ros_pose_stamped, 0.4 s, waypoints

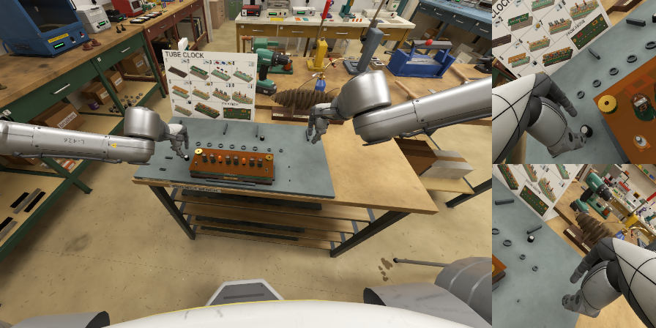R 568 -262 159, 0 0 -100, 100 -1 0, 12, tips 15 31 134, 16 70 135, 7 47 80, -11 44 72. L 621 199 68, 0 0 -100, -98 18 0, 17, tips 15 -28 134, 16 -76 136, 7 -47 80, -11 -44 71. Base. Head -4 50. Camera 133 -6 550, 64 -5 -77, -7 -100 0
right_pose: {position: {x: 0.5675, y: -0.2618, z: 0.1594}, orientation: {x: -0.710, y: -0.704, z: 0.000, w: 0.000}}
right_gripper: {position: 0.0117}
right_thumb: {thumb_x: 0.0153, thumb_y: 0.0309, thumb_z: 0.1343}
right_index: {index_x: 0.0162, index_y: 0.0704, index_z: 0.1354}
right_middle: {middle_x: 0.0069, middle_y: 0.0472, middle_z: 0.0798}
right_ring: {ring_x: -0.0107, ring_y: 0.0437, ring_z: 0.0715}
left_pose: {position: {x: 0.6212, y: 0.1986, z: 0.0677}, orientation: {x: -0.640, y: 0.769, z: 0.002, w: 0.001}}
left_gripper: {position: 0.0171}
left_thumb: {thumb_x: 0.0149, thumb_y: -0.0283, thumb_z: 0.1340}
left_index: {index_x: 0.0162, index_y: -0.0763, index_z: 0.1362}
left_middle: {middle_x: 0.0068, middle_y: -0.0468, middle_z: 0.0803}
left_ring: {ring_x: -0.0108, ring_y: -0.0437, ring_z: 0.0710}
base: {forward: 0.0000, left: 0.0000, turn_left: 0.000}
head: {pan: -0.071, tilt: 0.868}

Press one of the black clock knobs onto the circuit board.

right_pose: {position: {x: 0.5675, y: -0.2617, z: 0.1595}, orientation: {x: -0.712, y: -0.702, z: 0.000, w: 0.001}}
right_gripper: {position: 0.0121}
right_thumb: {thumb_x: 0.0156, thumb_y: 0.0309, thumb_z: 0.1343}
right_index: {index_x: 0.0160, index_y: 0.0706, index_z: 0.1356}
right_middle: {middle_x: 0.0066, middle_y: 0.0465, middle_z: 0.0803}
right_ring: {ring_x: -0.0106, ring_y: 0.0437, ring_z: 0.0716}
left_pose: {position: {x: 0.6213, y: 0.1995, z: 0.0642}, orientation: {x: -0.640, y: 0.769, z: 0.002, w: 0.001}}
left_gripper: {position: 0.0183}
left_thumb: {thumb_x: 0.0148, thumb_y: -0.0283, thumb_z: 0.1341}
left_index: {index_x: 0.0164, index_y: -0.0763, index_z: 0.1359}
left_middle: {middle_x: 0.0068, middle_y: -0.0468, middle_z: 0.0796}
left_ring: {ring_x: -0.0108, ring_y: -0.0437, ring_z: 0.0695}
base: {forward: 0.0000, left: -0.0001, turn_left: 0.000}
